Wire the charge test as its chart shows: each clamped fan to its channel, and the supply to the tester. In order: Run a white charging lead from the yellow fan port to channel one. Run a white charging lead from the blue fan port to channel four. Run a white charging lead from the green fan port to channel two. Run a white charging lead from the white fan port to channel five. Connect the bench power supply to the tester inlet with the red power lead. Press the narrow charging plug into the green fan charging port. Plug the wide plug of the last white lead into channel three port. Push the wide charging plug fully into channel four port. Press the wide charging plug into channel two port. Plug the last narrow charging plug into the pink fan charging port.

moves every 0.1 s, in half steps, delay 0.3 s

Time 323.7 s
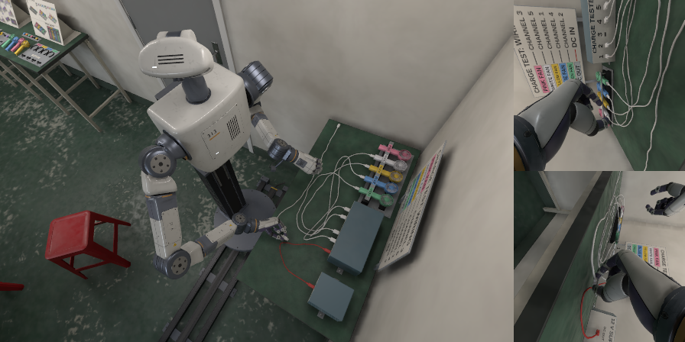C559 R500794338561557445569495572001t512536624i519560626m507544568r490540560l479540555e407720297 L543766410563564543444500583015t516475624i515432625m507456574r490460566l478460559e467734486

R594468555500482500500e591494510
R600484555500480500500e597496518
R602496549500480500500t501514496i503485495m500501499r500501499l500501499e595496526
R604506541502482501500t501517494i503483493e592498535
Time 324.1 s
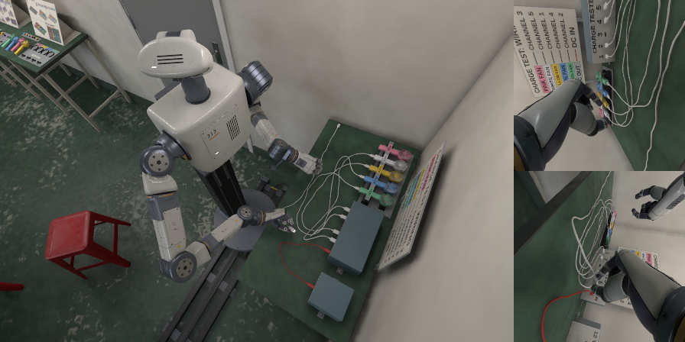C559 R513781346566557451563495578003t515534624i515560626m507544564r490541557l478541552e422715295 L543766410563564543444500583015t516475624i515432625m507456574r490460566l478460559e467734486

R607514534502484501500t501520493i503480492r499502499
R598522514502488501500t502522492i503478491
R587528496500492500500t503525490i505476489
R569528482500496500500t504527489i505474488
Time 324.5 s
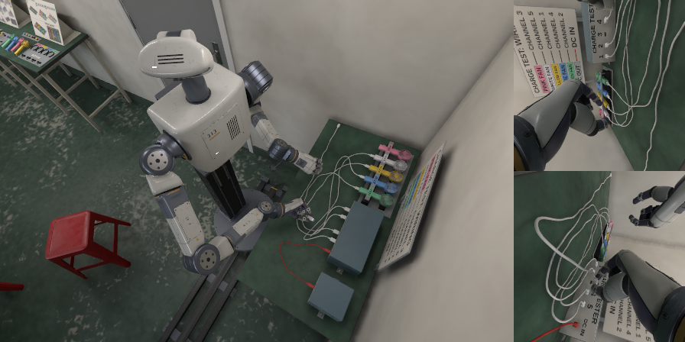C559 R534781356571557460552495585003t515534624i516559626m507545563r490542556l478542551e440715301 L543766410563564543444500583015t516475624i515432625m507456574r490460566l478460559e467734486

R553528477
R536522478
R524516484t504524491i504477490
R511508491t503521492i503479491
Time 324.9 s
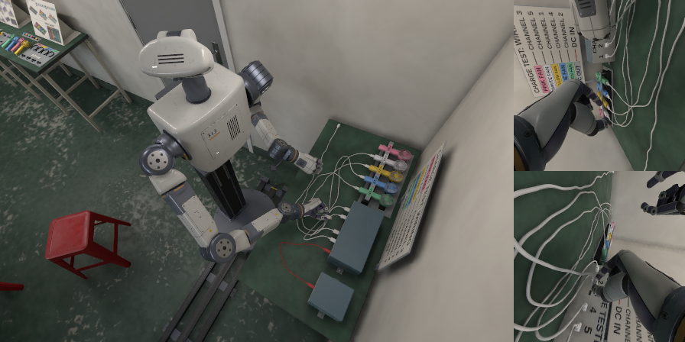C559 R550785356573558463548495588003t514534624i516559625m507545563r490543556l478542551e447717308 L543766410563564543444500583015t516475624i515432625m507456574r490460566l478460559e467734486

Rt502514496i502487496
Rt502513496i502488496
hold
hold
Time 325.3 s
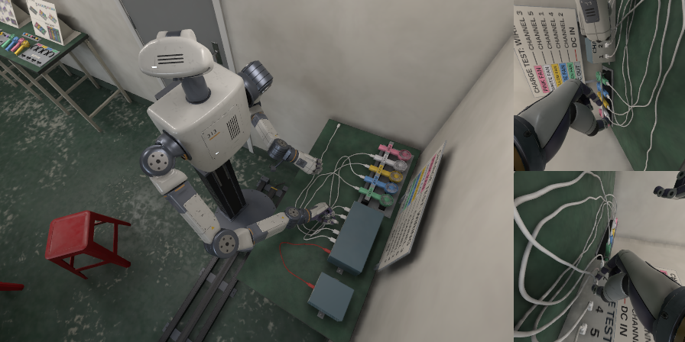C559 R555789352573558464548495588003t514534624i516559625m507545563r490543556l478542551e448720312 L543766410563564543444500583015t516475624i515432625m507456574r490460566l478460559e467734486

R509500497508504496500t502515496i502485495
R517500493513510492500t503515495
R518504489e483534528
R516502488505504497500e500512515
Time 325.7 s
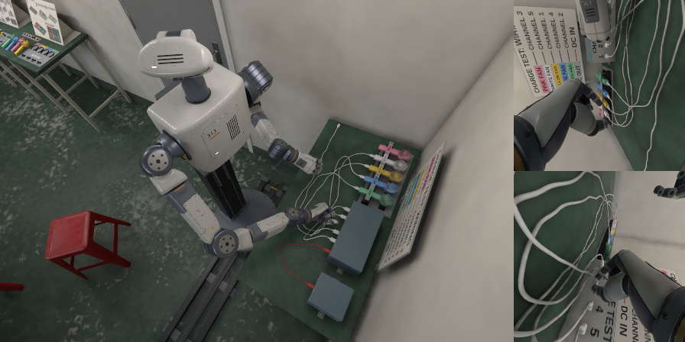C559 R556789352573558464548494588003t514534624i516560626m507545563r490543556l478542551e447721313 L543766410563564543444500583015t516475624i515432625m507456574r490460566l478460559e467734486

R516498490500500500500t502515495e509498505
R511500493497498501500e510494503
R508500496496498501500e511492499
R506500495496498501500
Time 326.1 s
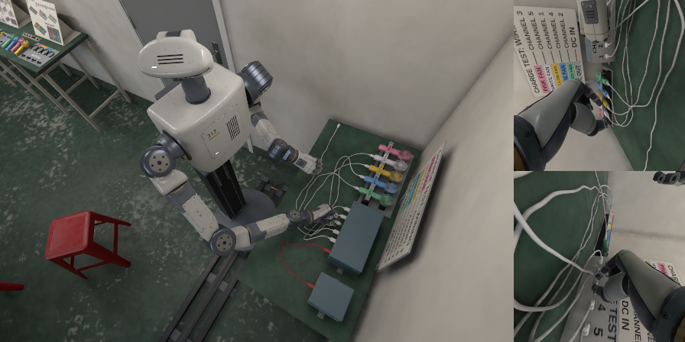C559 R559789350574557464551487585003t514534624i516560626m507545563r490543556l478542551e446725316 L543766411563564543444500583015t516475624i515432625m507456574r490460566l478460559e467734486

R504500495t502516495i503483494
R504500493t502519493i503480492
R504502493497498501500t502522491i504477490
Rt503525490i505475489
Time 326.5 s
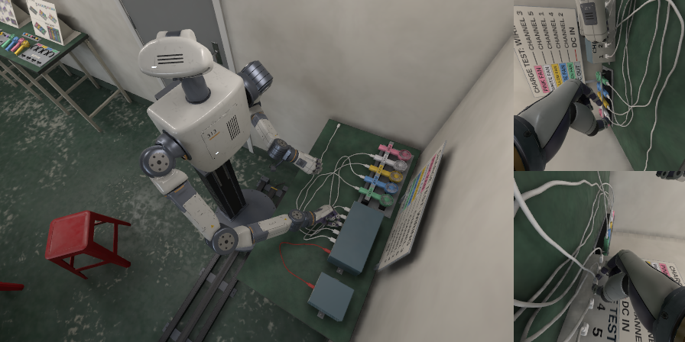C559 R560789350574557464550490586003t514534624i516560626m507545563r490543556l478542551e448724316 L543766411563564543444500583015t516475624i515432625m507456574r490460566l478460559e467734486

R506500494497498501500t503528488i504472487
R508500496497498501500t505530487i502470485
hold
hold
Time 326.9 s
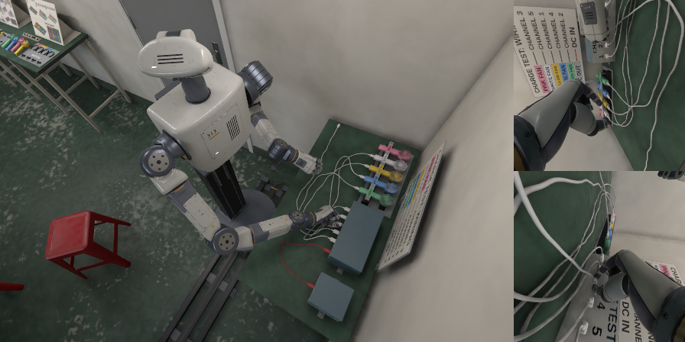C559 R560789349574557464549491587002t513535624i518559626m507545563r490543556l478542551e448723316 L543766410563564543444500583015t516475624i515432625m507456574r490460566l478460559e467734486

Rt505531486
hold
R506500494
R506500494501502498500t506535483i507466482
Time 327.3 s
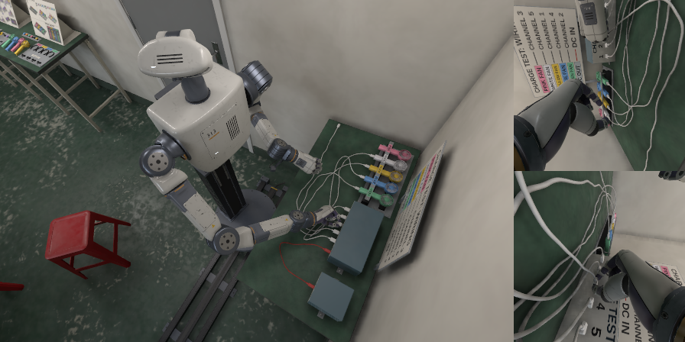C559 R561789349574557464548492587002t514535624i516559625m507545563r490543556l478542551e449722315 L543766411563564543444500583015t516475624i515432625m507456574r490460566l478460559e467734486

R506500495505506497500t506536482i508465481
R506502494505506497500
R509502492i507465480
R509500490500500500500t506536482
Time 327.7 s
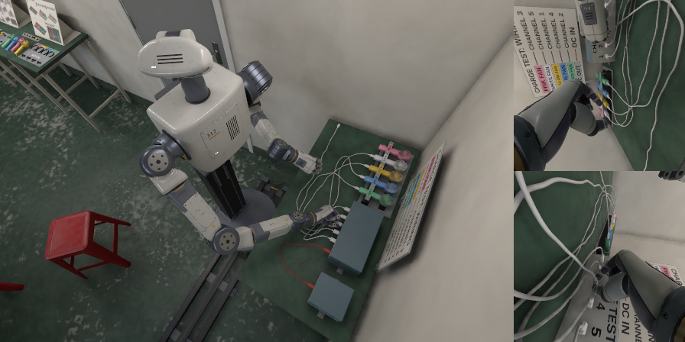C559 R561789349574557464548492587002t514535624i516559625m507545563r490543556l478542551e449723316 L543766411563564543444500583015t516475624i515432625m507456574r490460566l478460559e467734486

R512500487497500501500
R514502488
R512502489498500499500
hold
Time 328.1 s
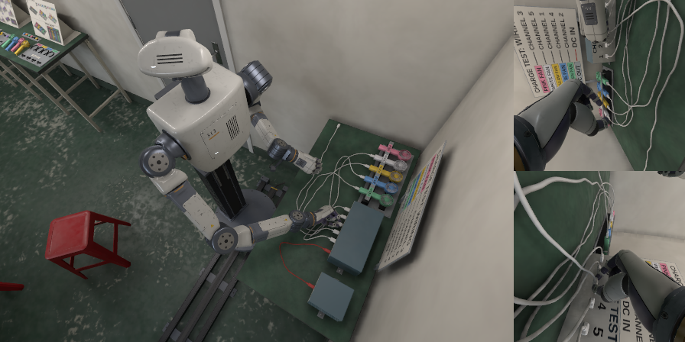C559 R561789349574557464550489586002t514535624i516559625m507545563r490543556l478542551e448724317 L543766411563564543444500583015t516475624i515432625m507456574r490460566l478460559e467734486

hold
hold
R514498488503504499500t506537481i507464479
R517498486505506497500
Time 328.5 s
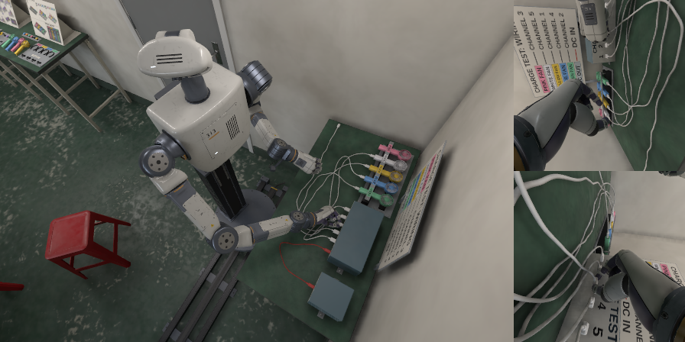C559 R561790349574557464549490586002t514535624i517559625m507545563r490543556l478542551e448724317 L543766411563564543444500583015t516475624i515432625m507456574r490460566l478460559e467734486

R517498485
R516500482
R516502482
R513504485
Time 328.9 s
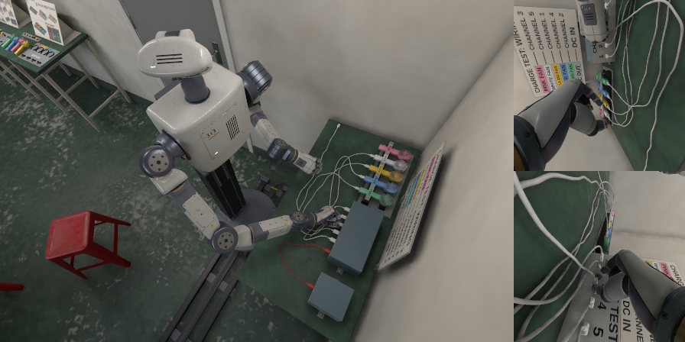C559 R562789349574558465551488585002t515535624i516559625m507545563r490543556l478542551e447726319 L543766411563564543444500583015t516475624i515432625m507456574r490460566l478460559e467734486

hold
hold
hold
R507500492500500500500t503529487i505472486
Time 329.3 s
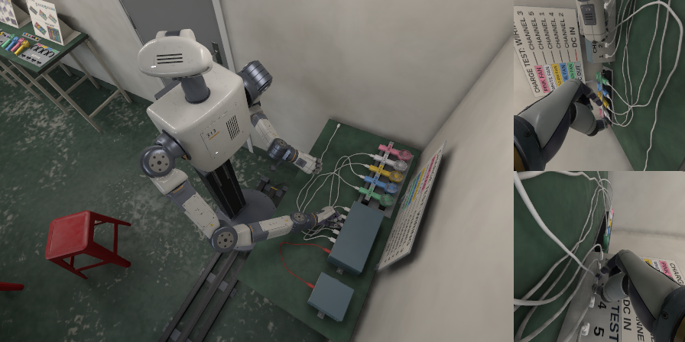C559 R562789348574557465551487585002t515535624i516559625m507545563r490543556l478542551e447727320 L543766411563564543444500583015t516475624i515432625m507456574r490460566l478460559e467734486

R503500499t501510497i501490497
R503500499t500499500i500501500
Rt501497500i500503500
Rt501496500i500505500
